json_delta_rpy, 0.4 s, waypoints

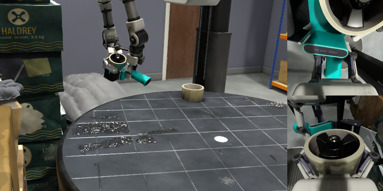R 434 19 754, 10 89 -45, 99 -9 5, 96. L 381 62 729, 0 -45 -89, -71 -63 32, 38. Camera 895 1526 1149, -35 -88 -32, -93 36 3

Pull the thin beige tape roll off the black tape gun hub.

{"right": {"position": {"x": -1.0, "y": 3.9, "z": -1.6}, "rotation": {"roll": -0.1, "pitch": -0.1, "yaw": -0.1}, "grip": 0.58}, "left": {"position": {"x": 0.2, "y": 0.0, "z": 0.9}, "rotation": {"roll": -0.1, "pitch": -0.2, "yaw": 0.0}, "grip": 0.29}}
